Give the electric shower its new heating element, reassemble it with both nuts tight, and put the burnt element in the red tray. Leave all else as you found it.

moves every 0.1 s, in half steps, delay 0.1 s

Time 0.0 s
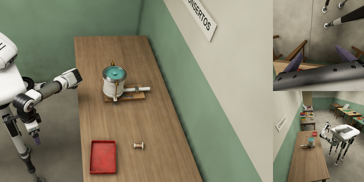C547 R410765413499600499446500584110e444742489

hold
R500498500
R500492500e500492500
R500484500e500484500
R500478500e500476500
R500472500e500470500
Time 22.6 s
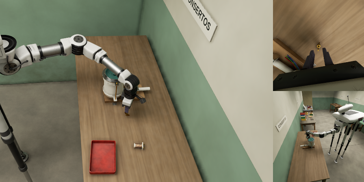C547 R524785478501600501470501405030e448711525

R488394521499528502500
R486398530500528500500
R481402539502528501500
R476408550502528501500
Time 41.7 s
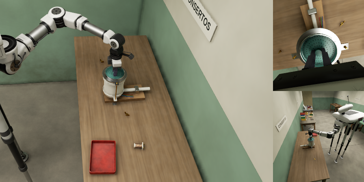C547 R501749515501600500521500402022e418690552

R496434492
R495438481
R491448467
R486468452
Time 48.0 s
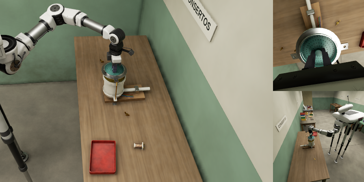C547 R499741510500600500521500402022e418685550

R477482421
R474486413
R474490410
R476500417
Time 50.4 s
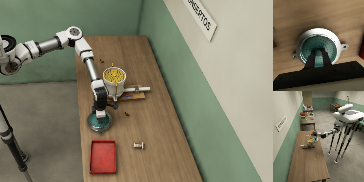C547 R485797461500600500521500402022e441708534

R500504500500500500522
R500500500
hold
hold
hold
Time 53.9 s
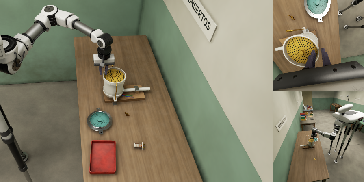C547 R485750511500600500402500479020e407693558

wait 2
R502516501
R502530501e502522504
R500534500
R500528500
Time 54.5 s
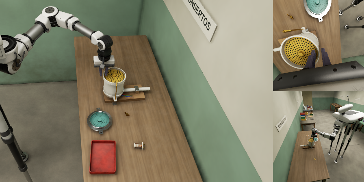C547 R485754511500600500402500479020e408695558

R500514500
R500504500
hold
R500500500500500500480
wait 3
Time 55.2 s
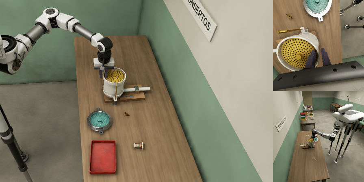C547 R485757511500600500402500479020e408697559

hold
hold
hold
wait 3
R500478500
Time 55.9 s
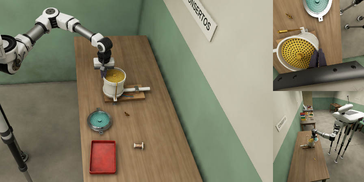C547 R485757511500600500402500479005e408697559

R500452500
R500422500
R500402500
R502396501
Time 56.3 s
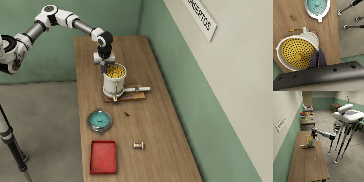C547 R485745511500600500402500479005e407693558

R498402499
R483424496
R462446492
R437468489
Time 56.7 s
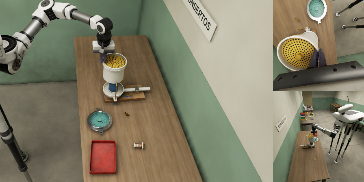C547 R482727511500600500402500479005e406684556

R418488489
R415510502
R424530522
R439548545
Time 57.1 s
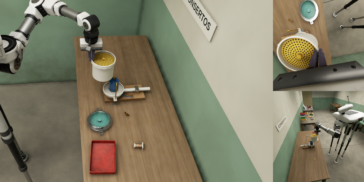C547 R464727511500600500402500479005e390683561

R450560563
R462566573
R471566578
R477568577
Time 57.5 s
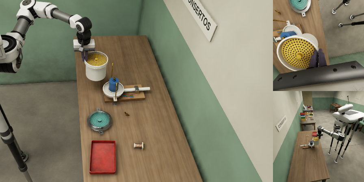C547 R456739524500600500402500479005e378691565

R480570574
R481576570
R483580564
R486584551
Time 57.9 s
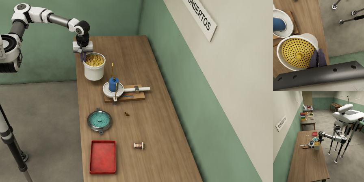C547 R452755539500600500402500479005e367701567

R490582536
R496564517
R500542506
R500520500
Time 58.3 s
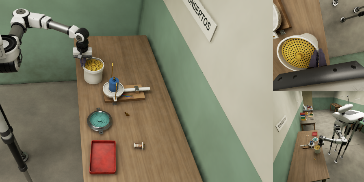C547 R450771546500600500402500479005e362709568

R500506500
hold
hold
R498504499499500502515
R498500499
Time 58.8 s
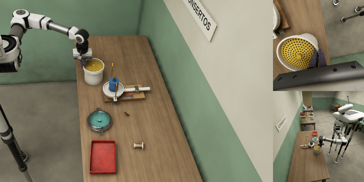C547 R450772546500600500402501479005e362710568

hold
hold
hold
hold
hold
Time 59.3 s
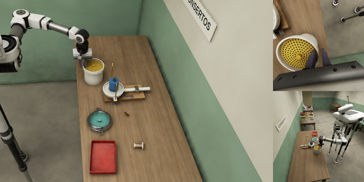C547 R450772546500600500402500479020e362710568

R500478500
R503458497500498500540e503486500
R514450480500490500540
R526454462500478500540
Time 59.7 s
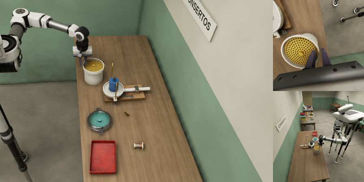C547 R451765544500600500403500476020e364708568

R537464450500464500540
R541474445500454500540
R542480441500448500527
R543482442501446498500
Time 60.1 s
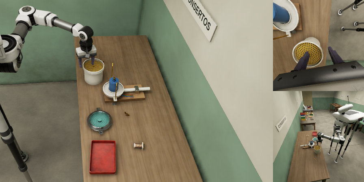C547 R459758533500600500415500447077e376703567

R543484442501446498500
R545486444500446500500
R548488446500446500500
R551490449498448499500
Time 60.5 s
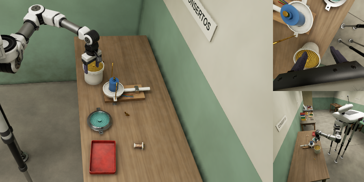C547 R468756522500600500438500421077e387699566

R554490454500448497500
R559490461501446498500
R564492473500446500500
R570494485500446500500
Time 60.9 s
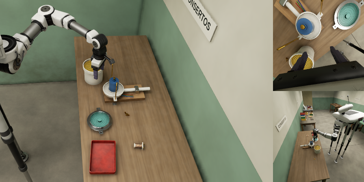C547 R482753512500600500478500402077e405695560

R572500501501446498500
R572506511500450497500
R564520514500460497500
R555532512501472498500
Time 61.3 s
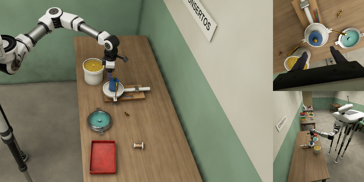C547 R495754513500600500511500401077e413694555

R533540507500486500500
R512538502
R500524503501500498500
R500508500501500498500
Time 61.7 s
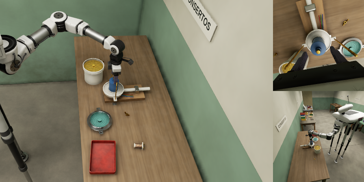C547 R501762514499600500520500402077e419698553

hold
hold
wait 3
R497518500
R497538500
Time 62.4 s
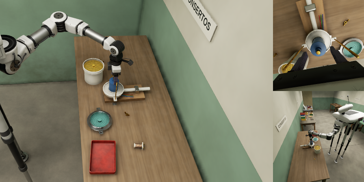C547 R501762514500600500521500402077e419699553

R499544502
R502534501
R500518500
R500506500
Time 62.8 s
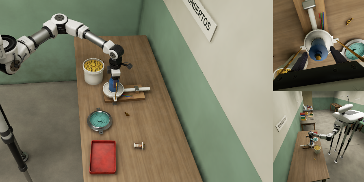C547 R501770515500600500521500402077e419703553

R500502500498500499500
R500500500498500499460
R500500500500500500460
R500500500500500500460
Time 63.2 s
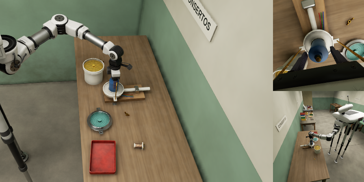C547 R500771514500600500521500402077e419703553

R500500500500500500460
R500500500500500500460
R500500500500500500490
R500500500500500500490
R500500500500500500490
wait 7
R500478500
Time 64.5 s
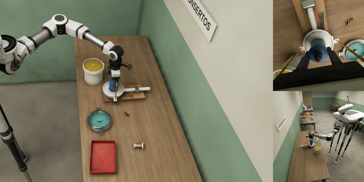C547 R500771514500600500521500402057e419703553

R500452500
R500422500e497470497
R500404500
R500396503
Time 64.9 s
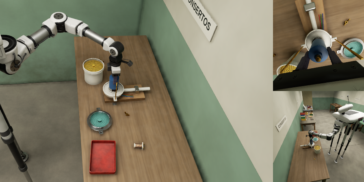C547 R501762514500600500520500402057e418699553

R501396508
R500398518
R501404533
R500420552
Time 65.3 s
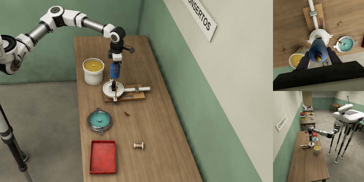C547 R501737517500600500520500402057e417686551

R501438571
R501466589
R500494599
R500522599
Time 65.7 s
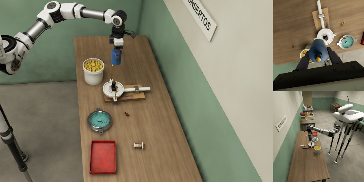C547 R501726531500600499520499402057e414684552

R501540595
R500558584
R501574571
R502586557
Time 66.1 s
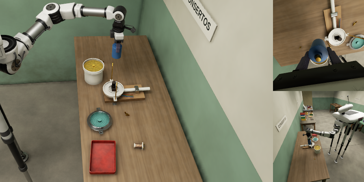C547 R501734551500600499520499402057e411689555

R501592545
R499598536
R499600526
R499602517
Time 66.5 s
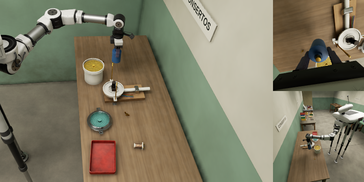C547 R501756562500600500520500402057e410701558

R501602511
R500600506
R500592503
R500570503
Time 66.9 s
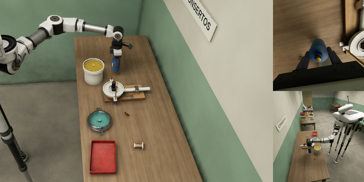C547 R501776564500600500521500402057e411710558

R500544500
R500520500
R500506500
hold
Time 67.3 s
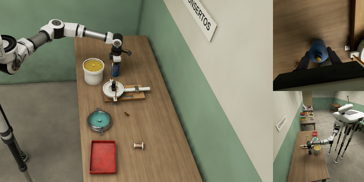C547 R501786564500600500521500402057e411715558

hold
R500502500500500500519
R500500500
hold
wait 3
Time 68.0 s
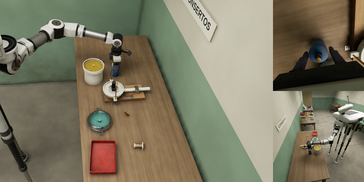C547 R501786564500600500521500402076e411715558

hold
hold
R500476500
R500448500
R498418499
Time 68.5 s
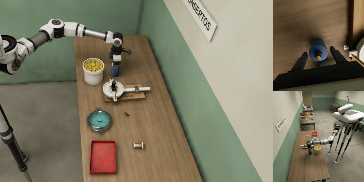C547 R501783564501600500521500402076e411714558

R501402493501500496468
R502396478504500485500e468458513
R502402463505500475500e451464519
R501412449506500468500e439464520
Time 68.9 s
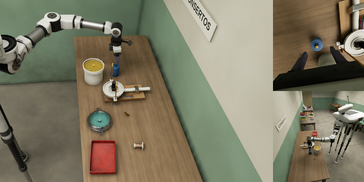C547 R501762561508600502521500402076e408705560

R503422437507500464500
R502428429508500462500
R501432425507500461500
R499438421505500463500
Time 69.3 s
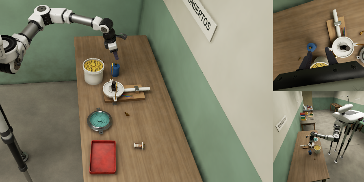C547 R502745548534594508521501402044e395698563

R500446416507500464500
R499460411507502464500
R499478411507502464500
R499510421507500464500
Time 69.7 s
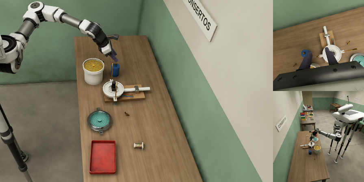C547 R501735527561578513521500402044e387694565

R498540433507500467500
R501566452505500465500
R503582466507502464500
R501590480506502468500
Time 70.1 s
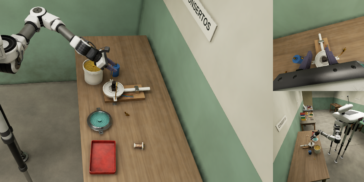C547 R501745517576562516521500402044e388702566

R502590488505500475500
R502574494503500487500
R501552498
R500526500
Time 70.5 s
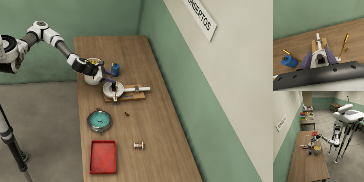C547 R501763514585550518521500402044e386727565

hold
hold
hold
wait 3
R503510503e486568486
